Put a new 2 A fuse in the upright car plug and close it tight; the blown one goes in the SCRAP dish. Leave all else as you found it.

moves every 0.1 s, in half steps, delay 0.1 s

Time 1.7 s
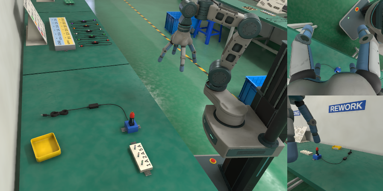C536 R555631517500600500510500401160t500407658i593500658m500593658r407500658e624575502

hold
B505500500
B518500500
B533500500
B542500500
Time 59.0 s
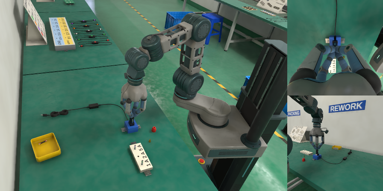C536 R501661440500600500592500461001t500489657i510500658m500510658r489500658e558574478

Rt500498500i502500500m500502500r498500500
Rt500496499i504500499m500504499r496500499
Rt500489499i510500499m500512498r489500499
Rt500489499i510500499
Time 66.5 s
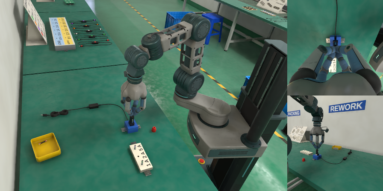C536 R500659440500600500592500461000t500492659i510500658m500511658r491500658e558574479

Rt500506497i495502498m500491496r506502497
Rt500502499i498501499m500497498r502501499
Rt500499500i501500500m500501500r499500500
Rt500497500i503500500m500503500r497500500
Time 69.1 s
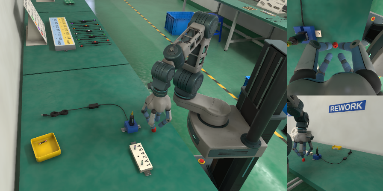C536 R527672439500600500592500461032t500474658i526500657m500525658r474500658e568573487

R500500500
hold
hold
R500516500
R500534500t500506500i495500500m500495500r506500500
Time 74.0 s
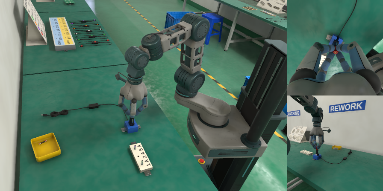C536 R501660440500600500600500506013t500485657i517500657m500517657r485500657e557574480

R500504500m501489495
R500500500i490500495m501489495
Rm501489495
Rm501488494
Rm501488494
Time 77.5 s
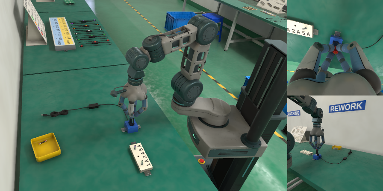C536 R501661440500600500516500599017t500483657i519500657m500519657r483500657e563573470

Rt500490500i509500500m500509500r490500500
Rt500494500i505500500m500505500r493500500
Ri501500500m500501500r497500500
R500500500500482500500
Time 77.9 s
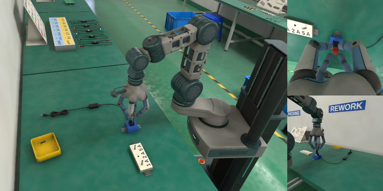C536 R501661440500600500516500599032t500475657i526500657m500526657r475500657e563573470

R500500500500436500500
R498500501500396500500
R498502501500380500500
R500502502500378500500
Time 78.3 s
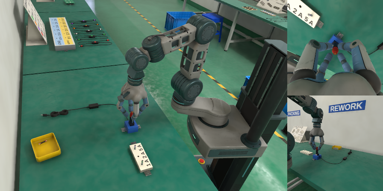C536 R501661440500600500454500589032t500475657i525500657m500525657r475500657e561573472

R500502500500378500500
R500502500500378500500
R500502500500376500500
R500502500500376500500
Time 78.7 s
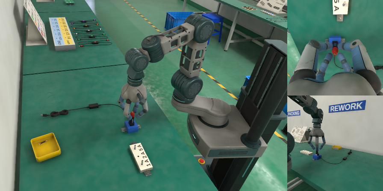C536 R501662440500600500402500519031t500475657i525500657m500525657r475500657e560573475

R500502500500378500500
R500502500500378500500
R500502500500378500500
R500502500500378500500
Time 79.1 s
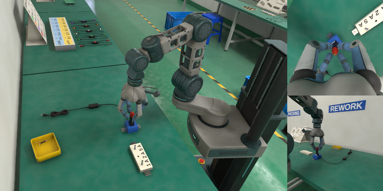C536 R501662440500600500417500444031t500475657i525500657m500525657r475500657e559573476

R500502500500378500500
R500500500500378500500
R500502500500378500500
R500502500500378500500
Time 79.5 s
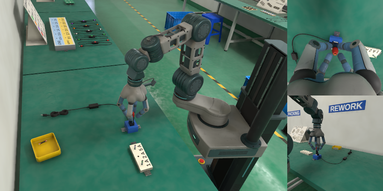C536 R501662440500600500492500400031t500475657i525500657m500525657r475500657e558574477

R500502500500378500500
R500502500500378500500
R500502500500378500500
R500502500500378500500t500504500i496500500m500495500r505500500
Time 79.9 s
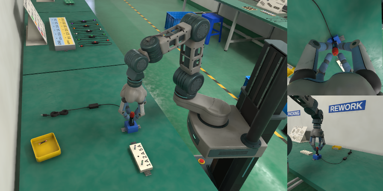C536 R501663440501600500580500440031t500475657i525500657m500525657r475500657e557574478

R500500500500378502500
R500502500500396502500t500504500i496500500m500495500r505500500
R500500500500442500500t500505500i496500500m500495500r505500500
R500500500i496500500m500495500r505500500
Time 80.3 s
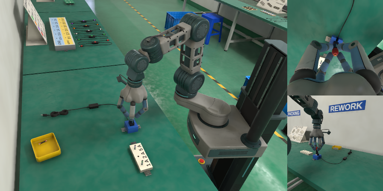C536 R501663440500600500600500503023t500479657i521500657m500520657r480500657e557574479

R500500500500498500500t500505500i496500500m500495500r505500500
Rt500499500i498500500m500500499r501500500
Rt500504498i494500497m500492496r507500496
Rt500510494i486500492m500484491r515500491
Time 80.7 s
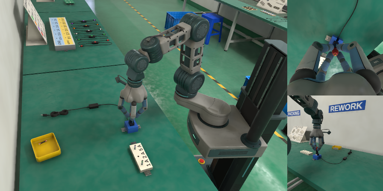C536 R501663440500600500600500506019t500481658i519500658m500519658r482500658e557574479

Rt500514492i480500488m500478487r522500487
R500500500500522500500m500479489r520500489
R500500500500570500500t500512494
R500500500500608500500i482500490
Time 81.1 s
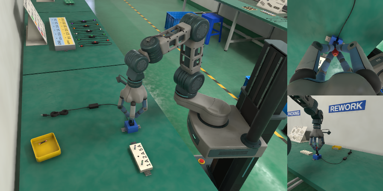C536 R501663440500600500600500494015t500483656i517500656m500517657r484500657e557574479

R500500500500620500500m500480489e500500502
R500500500500622500500
R500500500500622500500
R500500498500622500500
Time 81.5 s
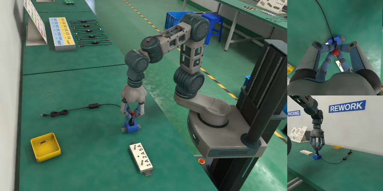C536 R501663440500600500550500413015t500483656i517500656m500517657r484500657e557574479

R500500500500624500500
R500500502500624500500
R500500500500622500500
R500500500500622500500
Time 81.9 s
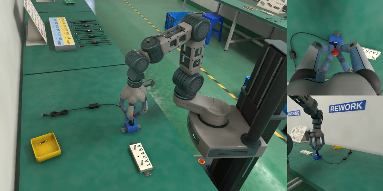C536 R501663440500600500474500403015t500483656i517500656m500517657r484500657e558574478

R500500500500622500500
R500500500500622498500
R500500500498622500500
R500500500500622500500e503500497
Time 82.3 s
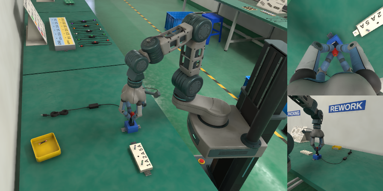C536 R501663440500600500408500460015t500483656i517500656m500517657r484500657e558573476

R500500500500622500500
R500500500500622500500
R500500498500624500500
R500498500500624500500
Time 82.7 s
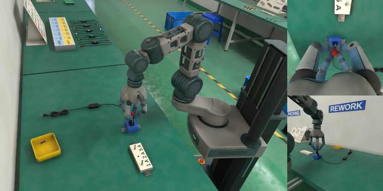C536 R501664440500600500411500546015t500483656i517500656m500517657r484500657e559573474

R500500500500622500500
R500500500500622502500t500507497i490500495m500488494r511500494
R500500500500622502500t500501500i499500500m500499500r501500500e509500490
R500500500500600500500t500498500i502500500m500502500r498500500
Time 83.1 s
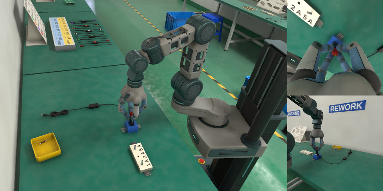C536 R501664440500600500492500600016t500482657i518500657m500517657r483500657e561573470

R500500500500554500500t500496500i504500500m500504500r496500500
R500500498500494500500t500496499i504500499m500504499r496500499
R500500500500432500500
R500500502500392500500t500499500i501500500
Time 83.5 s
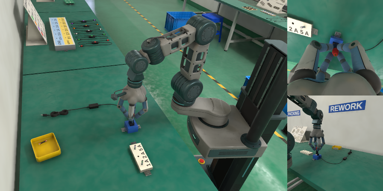C536 R501664440500600500504500600024t500478656i522500656m500521657r479500657e561573470

R500500500500378500500t500499501i501500501m500503501r497500501
R500498500500376500500t500498501i501500501
R500500500500378500500
R500500500500378500500i501500500m500501500
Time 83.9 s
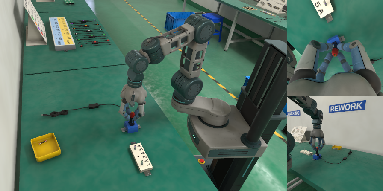C536 R501663440500600500419500558029t500476657i523500657m500524658r476500657e560573473

R500500500500378500500r499500500
R500500500500378498500
R500500500500378498500
R500500500500378500500
